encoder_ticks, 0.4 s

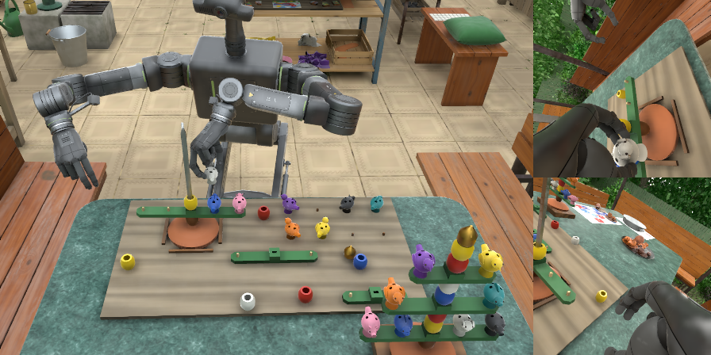R joints 95 62 -61 89 99 -67 -3, 595 -293 185, 6 24 -97, 85 50 17, 45, tips 15 17 124, 24 76 125, 6 77 125, -10 40 66, -22 39 60. L joints 113 26 -81 116 65 -81 32, 496 8 173, 32 26 -91, -62 78 0, 30, tips 15 -26 124, 24 -70 125, 6 -71 125, -10 -42 56, -22 -42 51. Torso joints 155. Base. Camera 1520 297 999, -77 -10 -63, -14 99 2
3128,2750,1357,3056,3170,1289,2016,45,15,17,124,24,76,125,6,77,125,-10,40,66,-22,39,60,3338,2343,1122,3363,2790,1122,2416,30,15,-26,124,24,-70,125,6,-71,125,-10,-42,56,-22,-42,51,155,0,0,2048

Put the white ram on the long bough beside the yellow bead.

3128,2749,1356,3056,3170,1290,2017,45,15,17,124,24,76,125,6,77,125,-10,40,66,-21,39,60,3327,2189,1104,3153,2775,1193,2333,15,17,-45,118,22,-60,123,5,-61,122,-10,-41,57,-22,-42,51,155,0,0,2048
